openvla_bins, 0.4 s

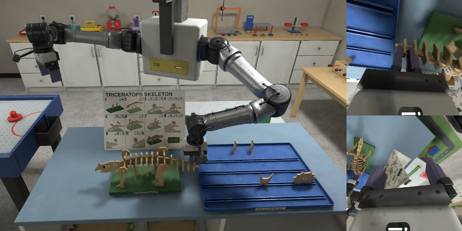R -516 -169 999, 0 85 53, -73 -37 58, 94. L 88 191 1011, 0 85 52, -100 3 -5, 13. Base. Camera 813, 0 -84 -53

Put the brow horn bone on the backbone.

128 128 128 128 128 128 255 129 116 121 128 128 128 35 128 128 128
